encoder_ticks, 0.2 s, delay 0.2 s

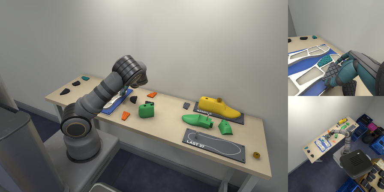R joints 50 46 50 104 26 32 -49, 505 82 75, -25 51 -82, 90 43 0, 37, tips 13 5 105, 12 71 105, 5 38 52. Torso joints 507. Base. Camera -260 -422 662, 75 35 -57, 43 -90 1
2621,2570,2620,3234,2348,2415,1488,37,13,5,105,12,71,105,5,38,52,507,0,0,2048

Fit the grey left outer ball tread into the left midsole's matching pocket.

2636,2568,2724,3402,2503,1983,1580,22,13,16,105,14,60,105,5,38,53,507,0,0,2048
